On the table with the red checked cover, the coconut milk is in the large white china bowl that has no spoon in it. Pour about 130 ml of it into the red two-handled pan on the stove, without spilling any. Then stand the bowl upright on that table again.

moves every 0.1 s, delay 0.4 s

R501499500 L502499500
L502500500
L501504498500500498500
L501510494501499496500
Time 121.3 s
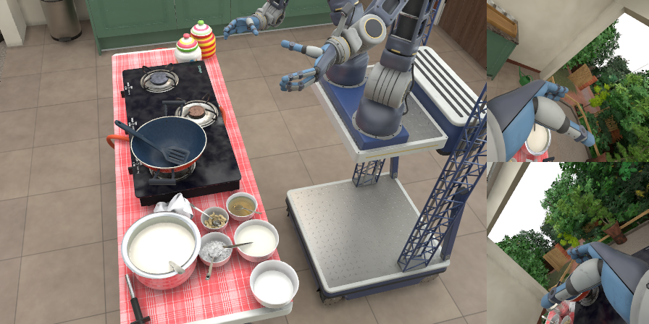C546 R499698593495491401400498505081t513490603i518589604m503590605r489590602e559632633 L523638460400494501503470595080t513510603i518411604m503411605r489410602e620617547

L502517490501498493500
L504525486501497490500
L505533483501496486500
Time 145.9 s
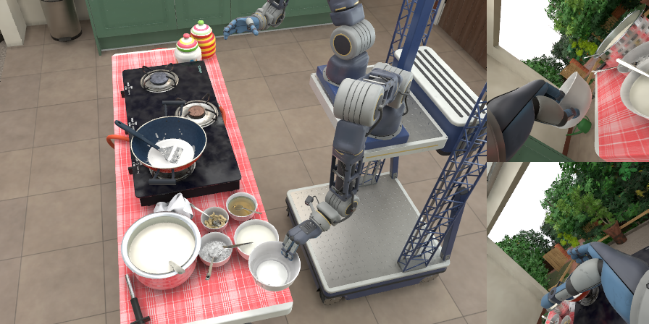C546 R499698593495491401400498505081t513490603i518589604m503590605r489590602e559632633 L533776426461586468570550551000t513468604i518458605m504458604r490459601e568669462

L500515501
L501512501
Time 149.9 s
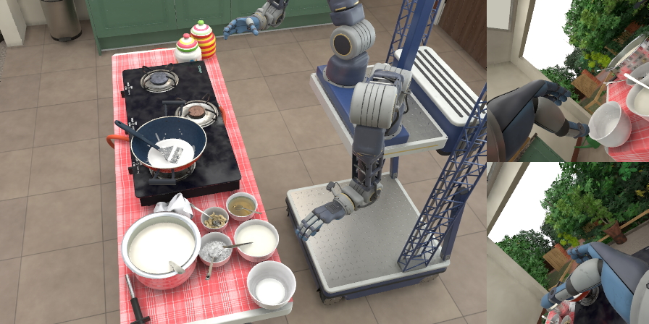C546 R499698593495491401400498505081t513490603i518589604m503590605r489590602e559632633 L547763436447575462561566544060t513497604i518424605m503424606r489424602e577666459

hold
hold
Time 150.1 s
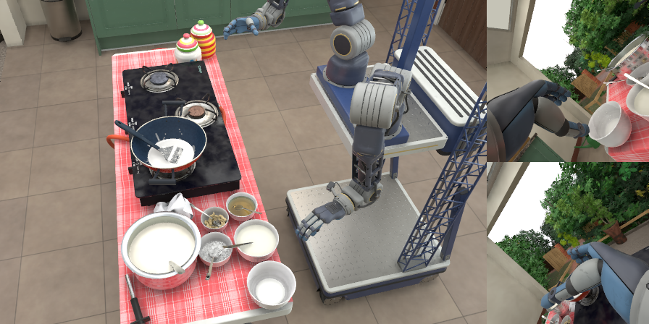C546 R499698593495491401400498505081t513490603i518589604m503590605r489590602e559632633 L547763436447575462561566544060t513497604i518424605m503424606r489424602e577666459

hold
hold
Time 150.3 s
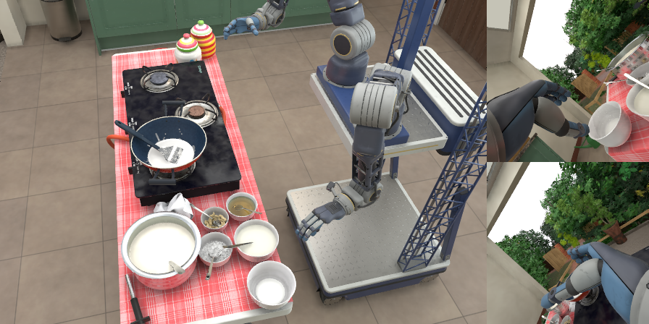C546 R499698593495491401400498505081t513490603i518589604m503590605r489590602e559632633 L547763436447575462561566544060t513497604i518424605m503424606r489424602e577666459

hold
hold
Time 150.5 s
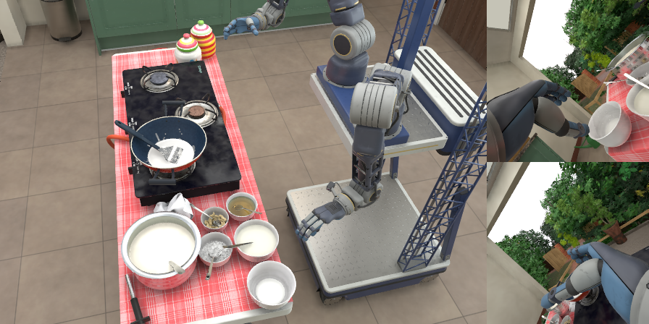C546 R499698593495491401400498505081t513490603i518589604m503590605r489590602e559632633 L547763436447575462561566544060t513497604i518424605m503424606r489424602e577666459

hold
hold
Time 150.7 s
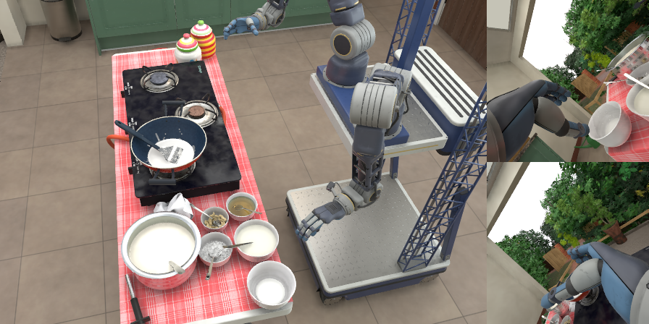C546 R499698593495491401400498505081t513490603i518589604m503590605r489590602e559632633 L547763436447575462561566544060t513497604i518424605m503424606r489424602e577666459

hold
hold
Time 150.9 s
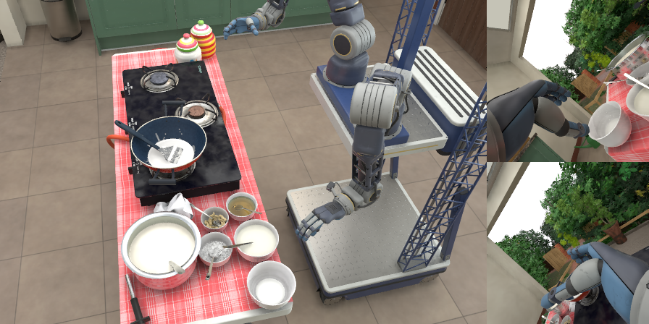C546 R499698593495491401400498505081t513490603i518589604m503590605r489590602e559632633 L547763436447575462561566544060t513497604i518424605m503424606r489424602e577666459

hold
hold
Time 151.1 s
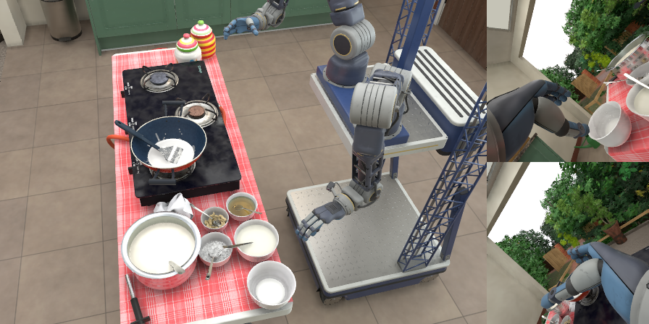C546 R499698593495491401400498505081t513490603i518589604m503590605r489590602e559632633 L547763436447575462561566544060t513497604i518424605m503424606r489424602e577666459

done
